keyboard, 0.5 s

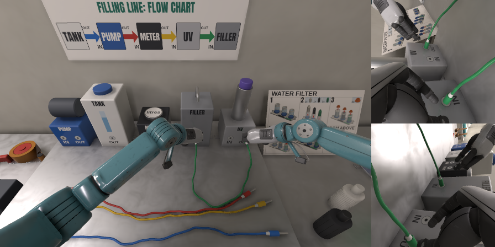R 260 491 464, 7 79 61, -99 1 10, 13, tips 15 27 125, 15 67 125, 6 44 74. L 9 481 455, -18 79 59, -96 -1 -27, 14, tips 15 -27 124, 15 -67 125, 7 -44 71. Base. Head 0 41. Camera 599, 0 66 75, 100 0 0

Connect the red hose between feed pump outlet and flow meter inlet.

R> r21 s65 i3 e15 x1 L> a95 r12 s57 i2 q16 j1 x1 middle 0 0 2
